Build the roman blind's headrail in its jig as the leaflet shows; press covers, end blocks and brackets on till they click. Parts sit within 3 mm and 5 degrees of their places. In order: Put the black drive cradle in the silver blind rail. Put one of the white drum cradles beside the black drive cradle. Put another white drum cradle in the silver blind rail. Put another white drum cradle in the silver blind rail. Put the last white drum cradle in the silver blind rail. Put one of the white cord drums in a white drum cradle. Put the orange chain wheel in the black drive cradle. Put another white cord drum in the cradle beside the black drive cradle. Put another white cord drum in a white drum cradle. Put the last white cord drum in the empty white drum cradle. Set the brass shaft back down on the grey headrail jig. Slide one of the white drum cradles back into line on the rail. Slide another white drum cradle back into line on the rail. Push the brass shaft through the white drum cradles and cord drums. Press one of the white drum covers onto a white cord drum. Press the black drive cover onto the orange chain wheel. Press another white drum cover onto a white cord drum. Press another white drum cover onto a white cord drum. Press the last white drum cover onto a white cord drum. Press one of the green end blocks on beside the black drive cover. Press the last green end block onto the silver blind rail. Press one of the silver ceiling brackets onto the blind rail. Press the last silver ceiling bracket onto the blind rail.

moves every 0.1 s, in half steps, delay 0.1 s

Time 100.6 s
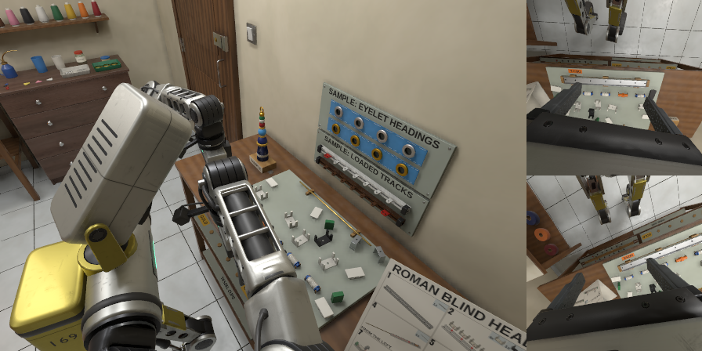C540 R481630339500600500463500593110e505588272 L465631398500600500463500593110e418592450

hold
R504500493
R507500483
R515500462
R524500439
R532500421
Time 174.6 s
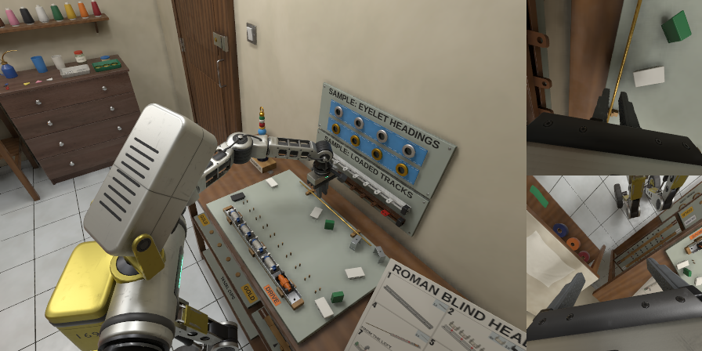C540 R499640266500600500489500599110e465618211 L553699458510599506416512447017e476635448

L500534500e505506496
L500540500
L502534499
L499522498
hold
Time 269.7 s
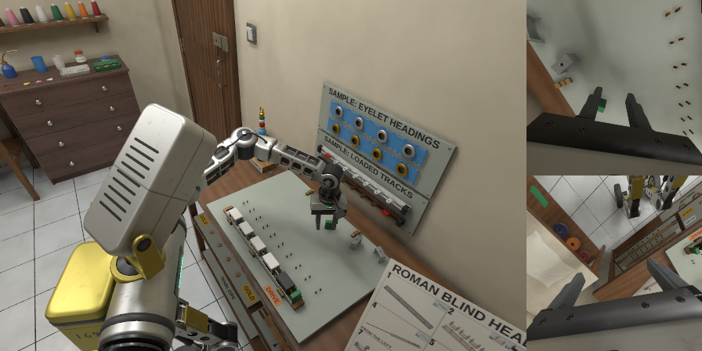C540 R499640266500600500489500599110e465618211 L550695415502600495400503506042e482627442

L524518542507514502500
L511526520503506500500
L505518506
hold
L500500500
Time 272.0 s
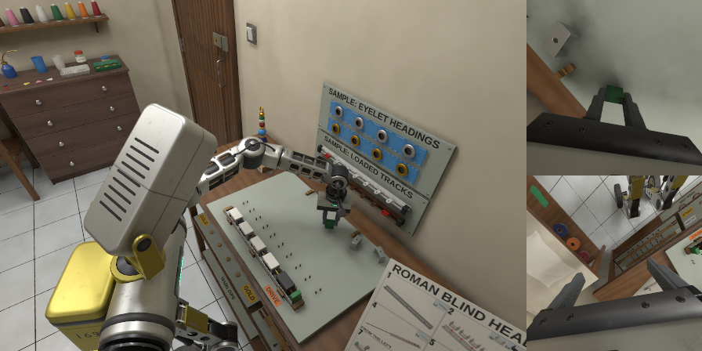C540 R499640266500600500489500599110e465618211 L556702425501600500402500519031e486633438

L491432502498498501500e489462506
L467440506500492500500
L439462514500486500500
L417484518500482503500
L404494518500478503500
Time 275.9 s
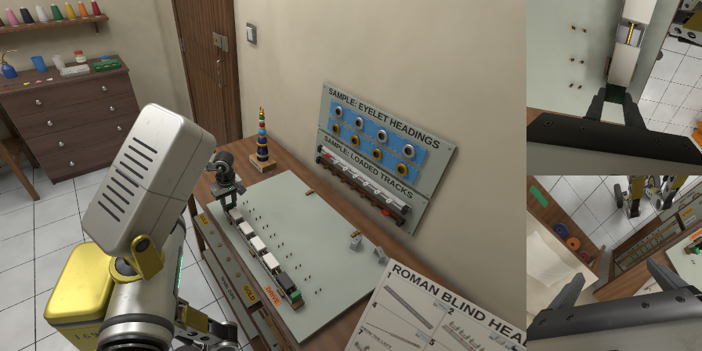C540 R499640266500600500489500599110e465618211 L462702445500600502415501447031e391649452

L500530500
L500524500
L500518500
L500510500e496506498
L500504500e499506498
Le499506498
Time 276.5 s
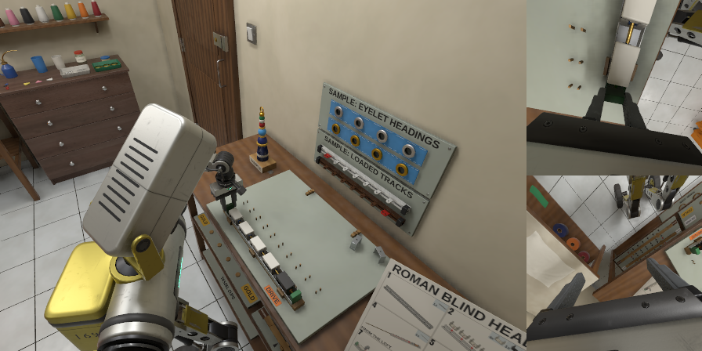C540 R499640266500600500489500599110e465618211 L462702445500600501415501447031e391650452

hold
hold
hold
L500504500500500500512
hold
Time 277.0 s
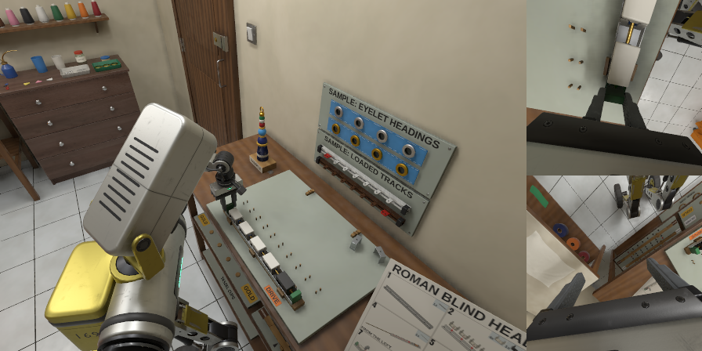C540 R499640266500600500489500599110e465618211 L462702445500600501415500447031e391650452

hold
hold
L500496500
L503484500
L509470498
L534464488499498498500
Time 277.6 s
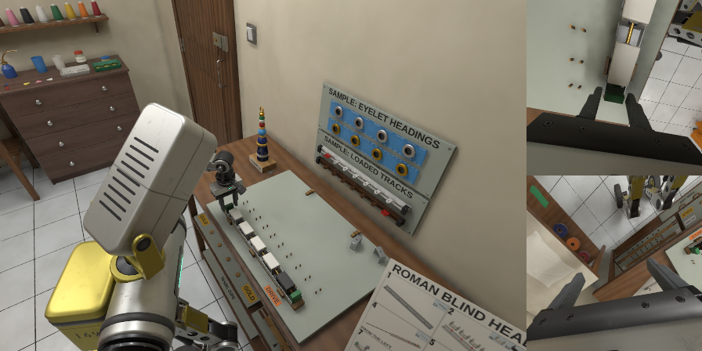C540 R499640266500600500489500599110e465618211 L462701445500600501415500447043e391650452

L560468479497496497509
L585480472497494497500
L602494467496492498500
L606500463496494498500
L606500463496494495500
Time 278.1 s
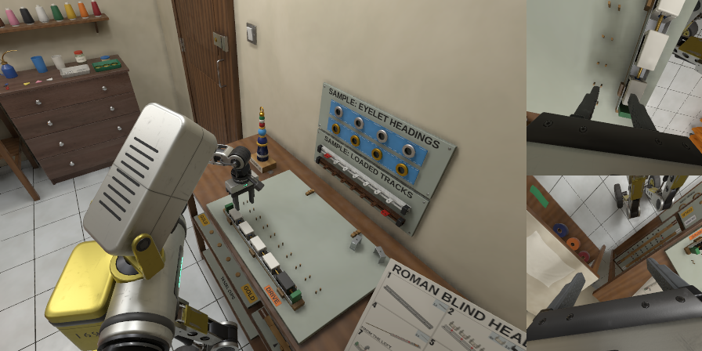C540 R499640266500600500489500599110e465618211 L481694439502600499418501443052e411643462

L606500463496492495500
L608502464496492495500
L608502464496494495500e606466488
L608500464496494495500
L609498466496492495500
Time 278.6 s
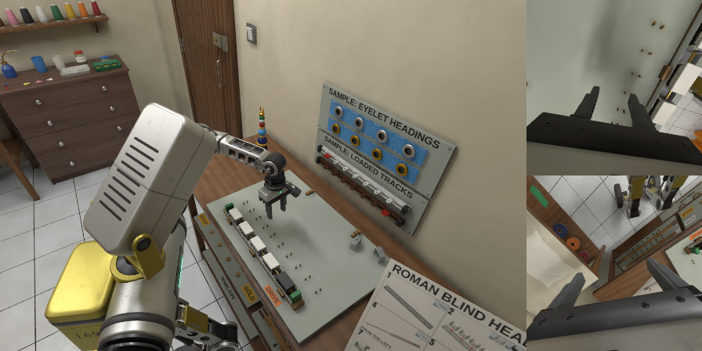C540 R499640266500600500489500599110e465618211 L510695428505600495421501438052e443634463

L608500464496494495500
L606500466496494495500
L606500466496494495500e589494451
L609500466496494495500e586496444
L609500466496492495500e580502437
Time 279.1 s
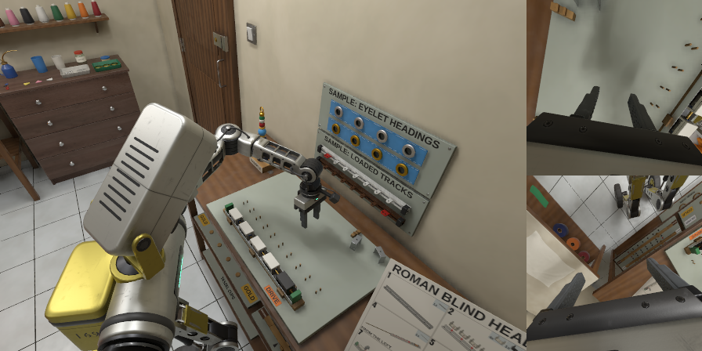C540 R499640266500600500489500599110e465618211 L539694418508599492426501433052e470630452

L609500466496492495500e580508427
L606502468496494495500
L597502470496494495500
L581506476
L550518485499498498500
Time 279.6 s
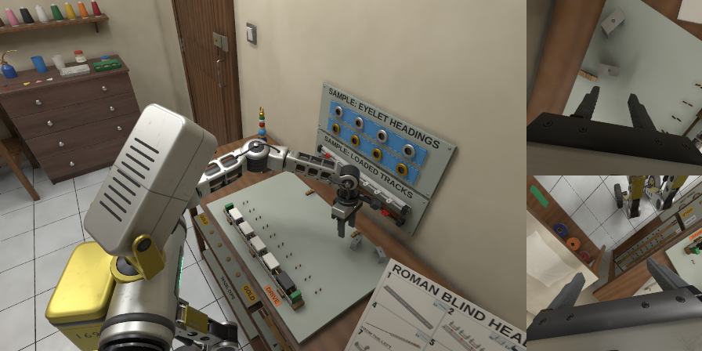C540 R499640266500600500489500599110e465618211 L568694408511599489430500428052e492632430

L523526497499498498500
L508520504
hold
hold
hold
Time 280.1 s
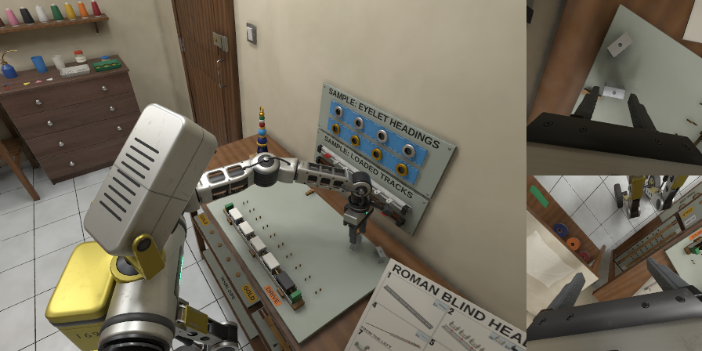C540 R499640266500600500489500599110e465618211 L575699405512599488431500427052e497637421

hold
hold
L500514500
L500530500502500499500
L500538500
L500532500
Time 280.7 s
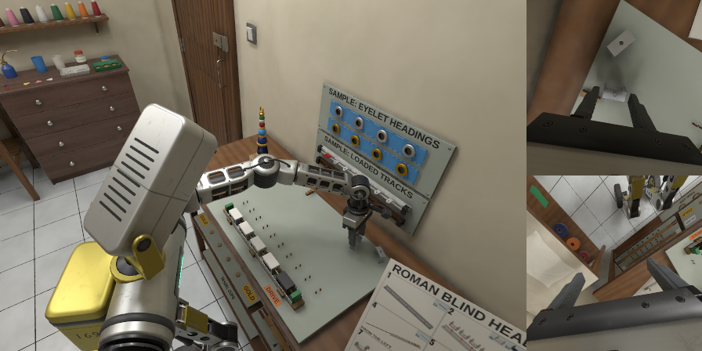C540 R499640266500600500489500599110e465618211 L575703405513599489431501427052e497638421

L500520500
hold
hold
L502500499500500500480
hold
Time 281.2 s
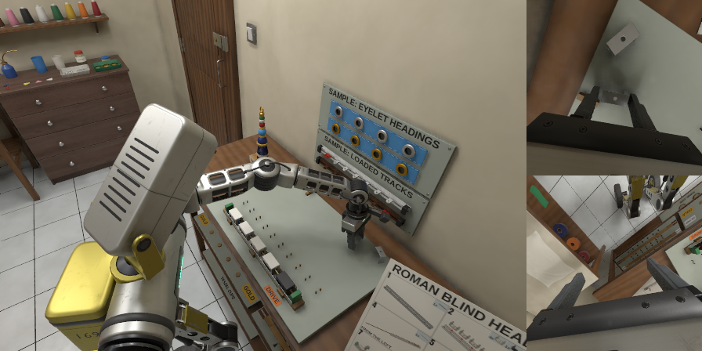C540 R499640266500600500489500599110e465618211 L575706406513599489431501427052e497641421

hold
hold
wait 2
L500484500
L498468501
L497444500
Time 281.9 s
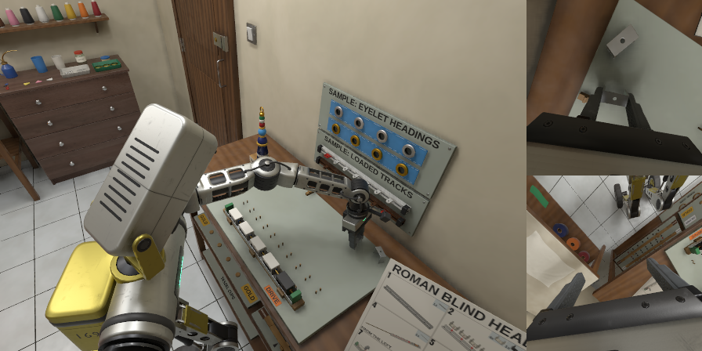C540 R499640266500600500489500599110e465618211 L575704405513599489431501427040e497640421

L491432495
L467440485500504500500
L441462475500508500500
L420484467498508501500
L408496459498508501500e453476559
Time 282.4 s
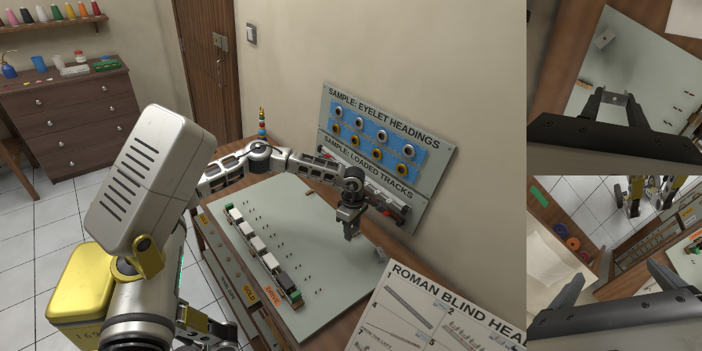C540 R499640266500600500489500599110e465618211 L566690401513598489429501430040e492631430

L404500457498510501500e455476549
L402502456500510503500e459486541
L402502456500510503500e462492536
L404502457500510500500e466492531
L404502457500510500500e469492525
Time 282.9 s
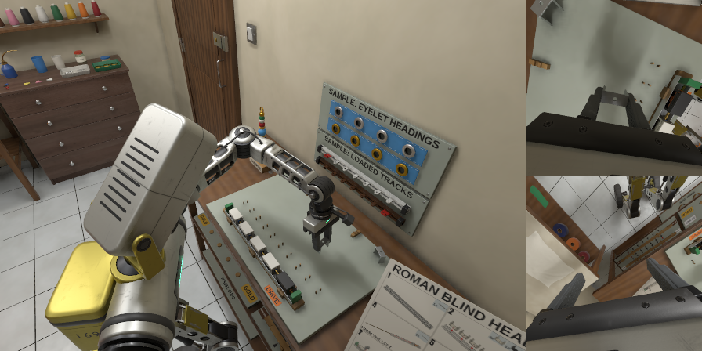C540 R499640266500600500489500599110e465618211 L539690390512598487423501437040e480626443

L402502456498512501500e475494517
L404500457498512501500
L406502458498510501500
L419512463500508500500
L435522470501506502500
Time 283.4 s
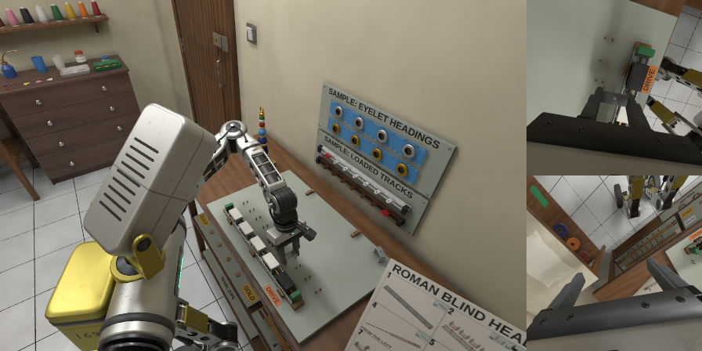C540 R499640266500600500489500599110e465618211 L513691378511598486417501445040e473624449

L462528482500504503500
L487528493
L497518500
hold
L500500500
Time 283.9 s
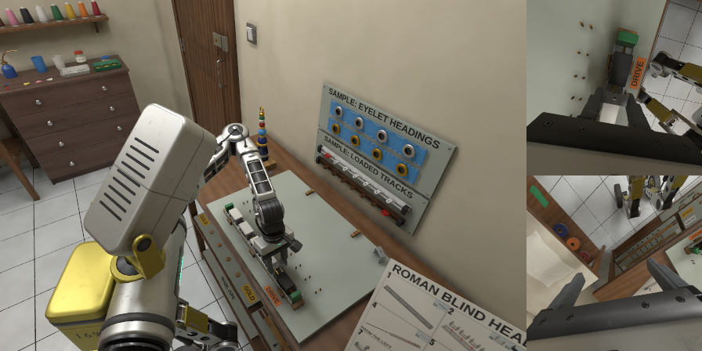C540 R499640266500600500489500599110e465618211 L506697375510598486415500447040e474627448

hold
L500502500
L502510499
L500520497
L500524497
L502522499502502499500e509502492
L500514500
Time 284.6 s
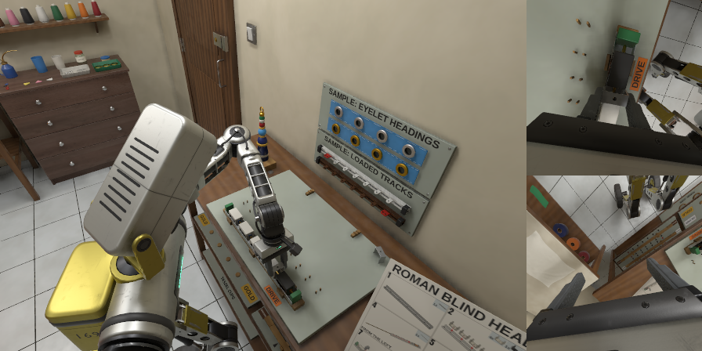C540 R499640266500600500489500599110e465618211 L506700375510598486415500447040e475629448

L500504500500500500500
hold
hold
L500512500
L500518500
L502526499
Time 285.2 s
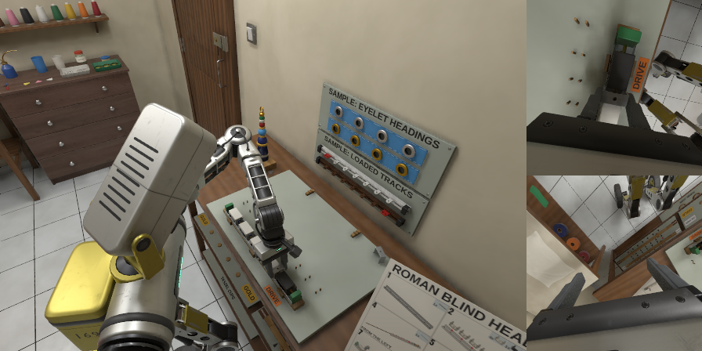C540 R499640266500600500489500599110e465618211 L506702375510598486415501447040e476628447

L502530499
hold
hold
L502524499
L500518500
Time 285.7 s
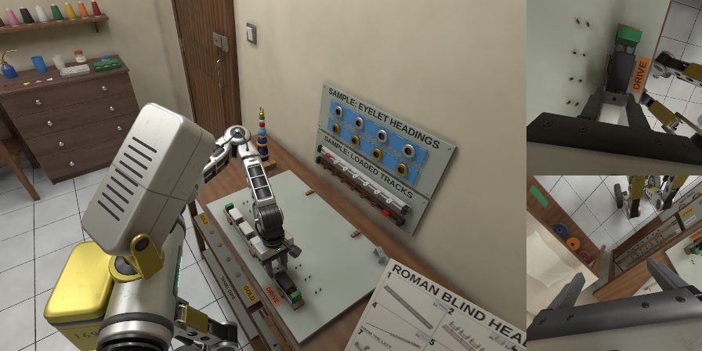C540 R498640266500600500489500599110e465618211 L506702375510598486415501447040e476629448

L500510500
L500504500
hold
hold
L500504500501500502512
hold
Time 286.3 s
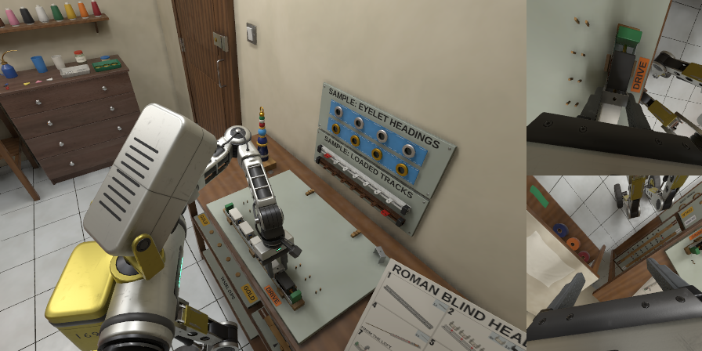C540 R499640266500600500489500599110e465618211 L506702375510598485415501447040e475629448

hold
hold
L500496500
L500484500
L504472502502502499500
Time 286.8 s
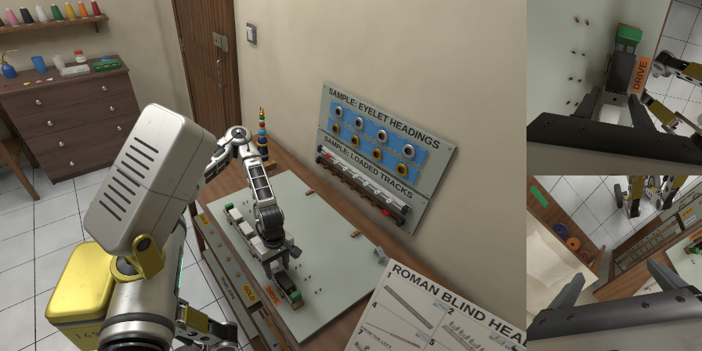C540 R499640266500600500489500599110e465618211 L506702375510599486415501447052e476629447

L519460505503512497500
L540456508505526493500
L564470512508542488500
L582490519513554487500e520490481
L590500519514558486500
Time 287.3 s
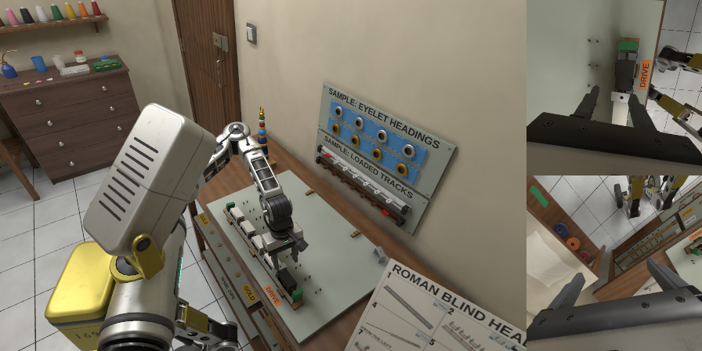C540 R499640266500600500489500599110e465618211 L515693377512598488407507464052e476625446

L593500520514562486500
L594500521517564486500
L594500521517562486500
L594500521518562488500
L594500521520564486500
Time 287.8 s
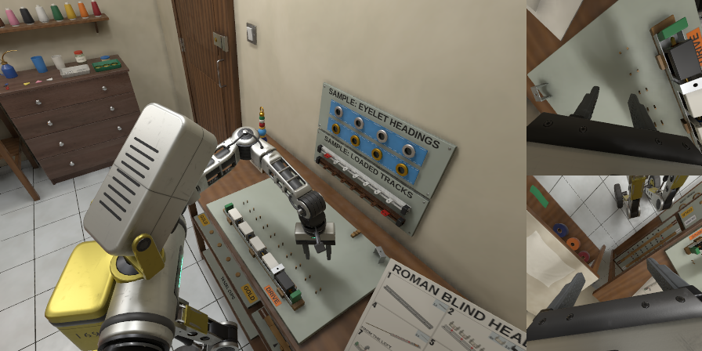C540 R499640266500600500489500599110e465618211 L540693382519598493405520523052e484626439

L593500520521564488500e533504461
L596500520522562490500e535504454
L596500520522562490500
L594500521524562491500
L594498521525560490500
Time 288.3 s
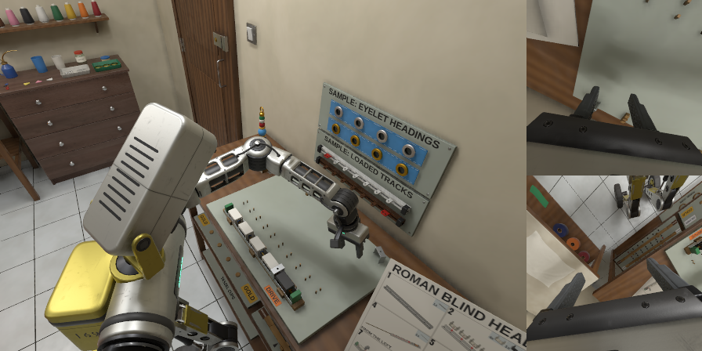C540 R499640266500600500489500599110e465618211 L567693388526596499437518576052e493628428

L592500518525560490500
L581508517522552492500
L565516514519540495500
L538524508513524497500
L515528503506512498500
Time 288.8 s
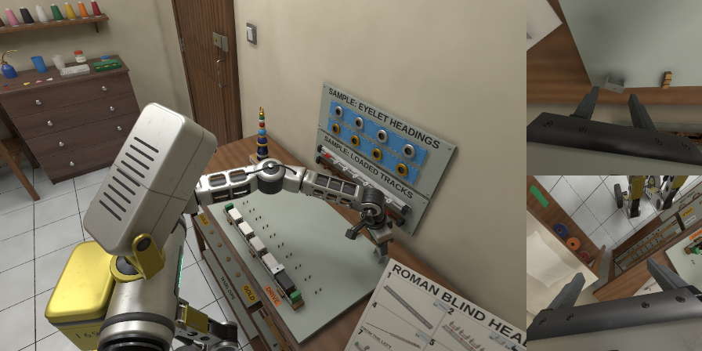C540 R499640266500600500489500599110e465618211 L590694392533594504483502598052e502636409

L506518501
L503506500
hold
hold
L500516500
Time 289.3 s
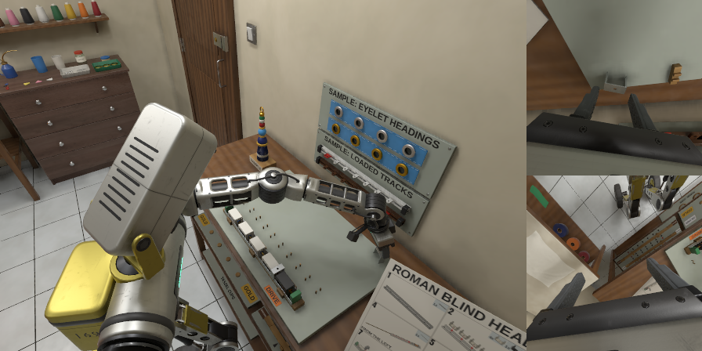C540 R499640266500600500489500599110e465618211 L592698393534594504488500599052e503639405

L500532500500498500500
L500538500
L500534500
L500522500
L500506500
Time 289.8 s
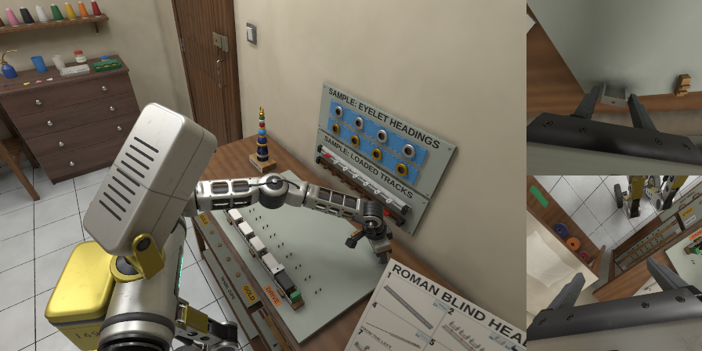C540 R499640266500600500489500599110e465618211 L592706393534594504487500599052e503643404

hold
L500498500500500500480
hold
L500500500
hold
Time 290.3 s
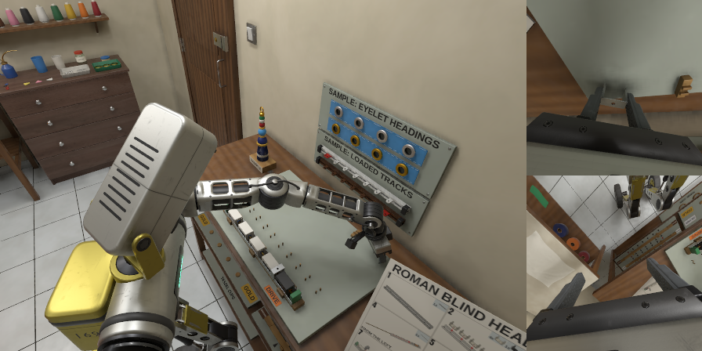C540 R499640266500600500489500599110e465618211 L592706393534594504487500599040e503643404

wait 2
L500484500
L498466501
L497440503500498500500
L488428502500494503500
L462440510497482505500
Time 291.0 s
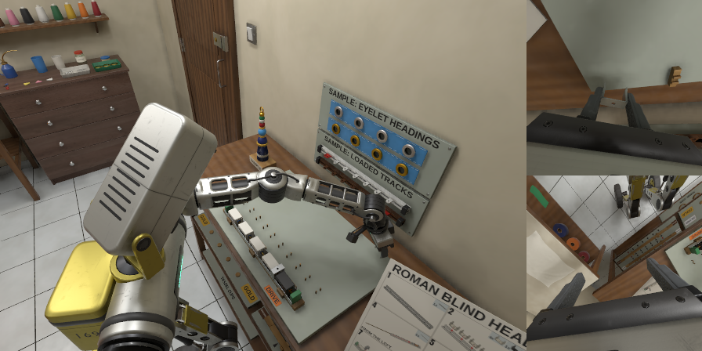C540 R499640266500600500489500599110e465618211 L591697393534594505486500599040e502639406

L433466519493468508500
L406488527492456509500
L392498529490448510500
L386502531492446509500e449466577
L386504531493444511500e449474567
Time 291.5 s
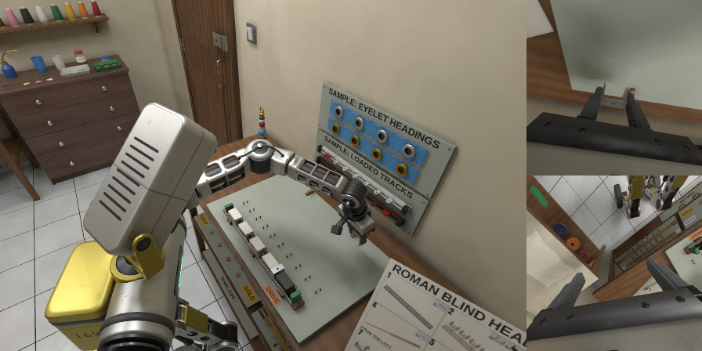C540 R499640266500600500489500599110e465618211 L569690399525596510451504587040e494628426

L386504531496444511500e448482560
L387502532498444510500e447486556
L386502531499444508500e445488553
L386502531501444507500
L386502531501444507500
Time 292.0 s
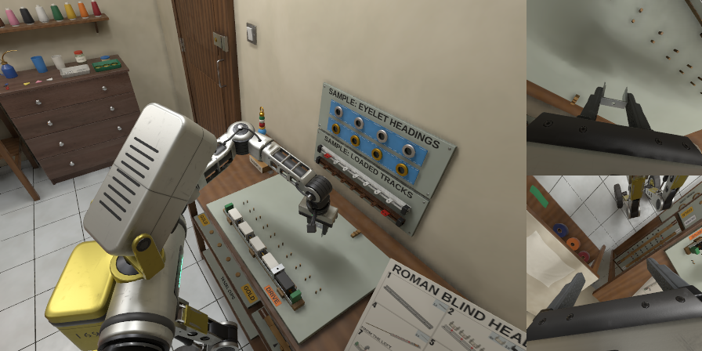C540 R499640266500600500489500599110e465618211 L538690408511598517414501551040e479622443

L386502531502444506500
L386500531505444506500
L387500529507444505500
L387502529508444504500e434508533
L387500532510444502500e429510530
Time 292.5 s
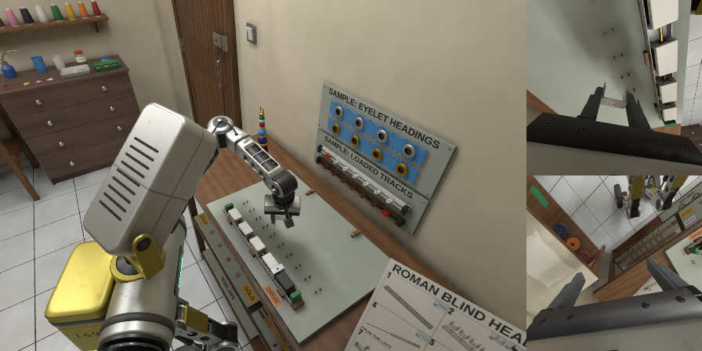C540 R499640266500600500489500599110e465618211 L507690417497597523400497500040e462624455

L387500532513444503500
L390502530513446503500
L402510525511452501500
L421518520511462501500
L452528513507478502500
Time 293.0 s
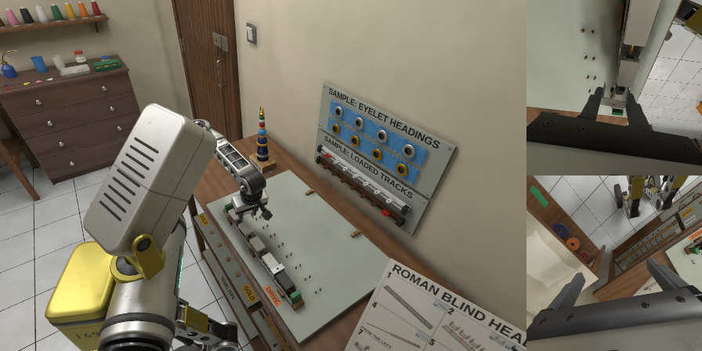C540 R499640266500600500489500599110e465618211 L479691425485595528411500454040e441630463

L479530506504490502500
L494520502
hold
hold
L500514497
L502524496
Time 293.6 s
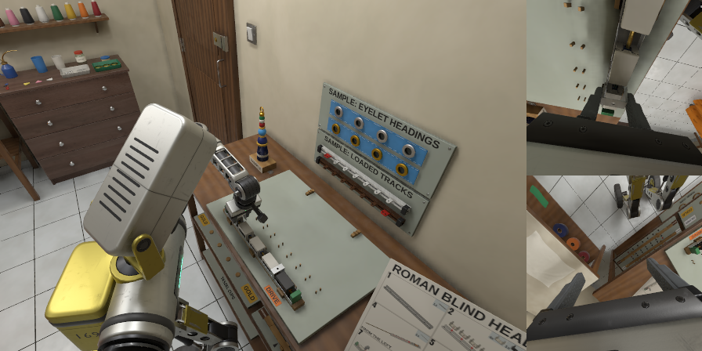C540 R499640266500600500489500599110e465618211 L474696426482594530415500447040e438634464

L502534496
L502540499
L498534504
hold
hold
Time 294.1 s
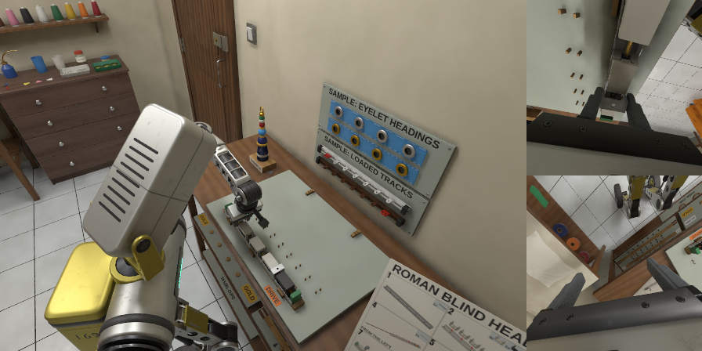C540 R499640266500600500489500599110e465618211 L475700425481593531415500447041e441633463

hold
L498506501
L502498496
L503486495497500497500
L503474495493500495500
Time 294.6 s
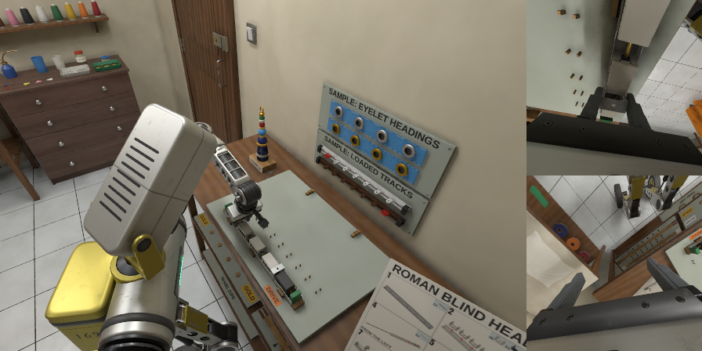C540 R499640266500600500489500599110e465618211 L475700425482594530415500447040e441634463

L502480496480500488500
L502492499466500481500
L500498500457500473500
L499500498453500471500
L500500500463500476500
